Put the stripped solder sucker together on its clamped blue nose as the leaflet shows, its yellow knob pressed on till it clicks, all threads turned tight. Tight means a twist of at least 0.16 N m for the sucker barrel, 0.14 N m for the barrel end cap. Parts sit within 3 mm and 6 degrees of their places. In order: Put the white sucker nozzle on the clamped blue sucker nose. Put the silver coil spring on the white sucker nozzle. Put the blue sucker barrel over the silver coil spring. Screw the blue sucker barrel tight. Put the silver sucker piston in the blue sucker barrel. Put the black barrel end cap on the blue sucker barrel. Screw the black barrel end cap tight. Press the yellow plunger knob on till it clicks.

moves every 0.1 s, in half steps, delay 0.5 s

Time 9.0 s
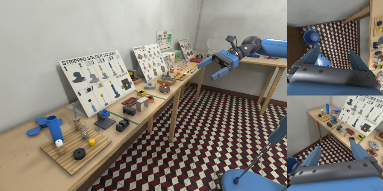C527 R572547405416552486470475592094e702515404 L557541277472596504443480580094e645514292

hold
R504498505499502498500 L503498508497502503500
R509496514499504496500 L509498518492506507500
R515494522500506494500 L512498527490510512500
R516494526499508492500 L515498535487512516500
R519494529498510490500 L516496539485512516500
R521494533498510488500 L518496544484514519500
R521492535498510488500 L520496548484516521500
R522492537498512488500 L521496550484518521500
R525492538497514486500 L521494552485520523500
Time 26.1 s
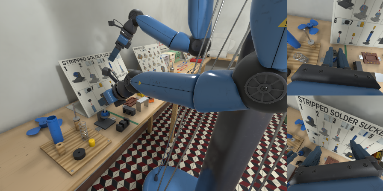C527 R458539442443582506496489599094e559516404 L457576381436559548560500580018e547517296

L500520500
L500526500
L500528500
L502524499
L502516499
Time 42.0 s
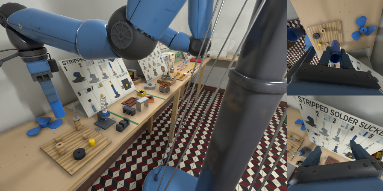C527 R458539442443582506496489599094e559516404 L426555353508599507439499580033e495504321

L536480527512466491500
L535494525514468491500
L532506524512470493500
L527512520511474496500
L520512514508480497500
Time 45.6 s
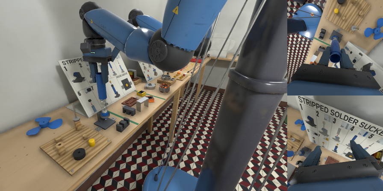C527 R458539442443582506496489599094e559516404 L458552380500600500403500526033e515511327

L500536500
L500528500
L502520499
L502512499500506500500
L500504500500542500500
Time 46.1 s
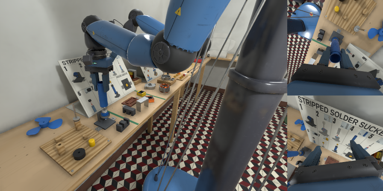C527 R458539442443582506496489599094e559516404 L458562380500600500403500526033e517512326

L502502499500578500500
L502502499500594500500
L502502499500596500500
L501502497500596500500
L501502497500596500500
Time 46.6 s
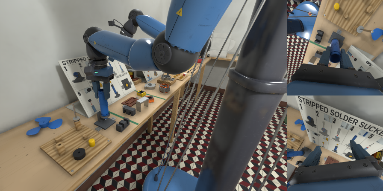C527 R458539443443582506496489599094e559516404 L458570380500600500404500527033e517512325

L501502497500596500500
L501502497500598500500
L501502497500598500500
L501502497500590500500
L501502497500556500500
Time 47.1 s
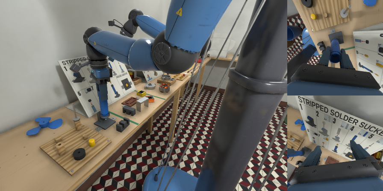C527 R458539443443582506496489599094e559516404 L458570380500600500464500593033e517512325

L501502497500520500500
hold
hold
L501502497500498500514
hold
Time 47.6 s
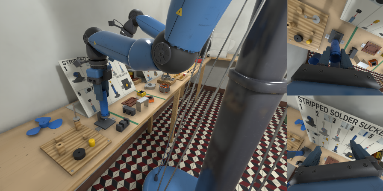C527 R458539443443582506496489599094e559516404 L458570380500600500543500590033e517512325

hold
hold
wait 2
L500498500500492500500
L501498502500454500500
L501500502500412500500
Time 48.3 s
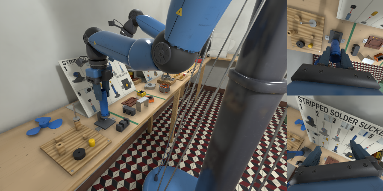C527 R458539443443582506496489599094e559516404 L458570380500600500551500586038e517512326

L500500500500394500500
L500500500500392500500
L500498500500390500500
L500500500500390500500
L500500500500390500500
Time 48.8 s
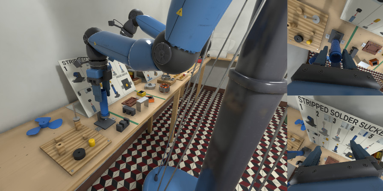C527 R458539442443582506496489599094e559516404 L459570380500600500528500596047e517512325

L500500500500390500500
L500498500500390500500
L500500500500390500500
L500500500500392500500
L500500500500392500500
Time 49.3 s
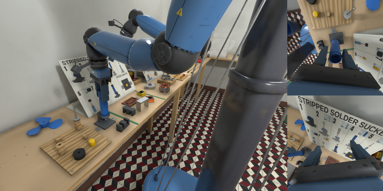C527 R458539442443582506496489599094e559516404 L458570380500600500432500573047e517512325

L500498500500390500500
L500498500500390500500
L500500500500390500500
L500500500500390500500
L500500500500390500500
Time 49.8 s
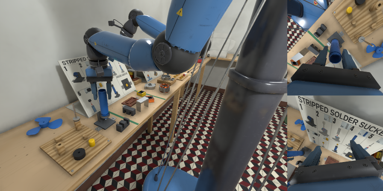C527 R458539442443582506496489599094e559516404 L458570380500600500405500469047e517512325

L500500500500390500500
L500500500500390500500
L500498500500392500500
L500498500501390502500
L500500500501390502500
